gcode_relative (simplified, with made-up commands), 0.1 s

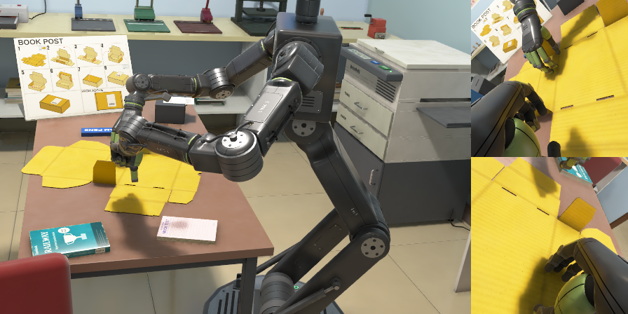R 512 -33 26, -5 -1 -100, 18 98 -2, 52, tips 13 16 124, 21 77 125, 3 89 129, -13 78 122, -28 80 110. L 458 212 78, 7 -14 -99, -39 91 -16, 24, tips 17 -20 107, 17 -74 108, 6 -43 74, -10 -40 66, -22 -39 59. Base. Camera 138 1577 762, 3 -91 -40, -100 -6 8

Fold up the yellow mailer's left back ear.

T1 G91 G1 X-20.9 Y-0.1 Z0.4 A0.0 B0.0 C0.0 S47.5
T1 M100 (middle) 0.4 -5.8 -1.6
T2 G91 G1 X-6.6 Y18.5 Z-9.2 A0.3 B0.2 C-1.0 S25.2
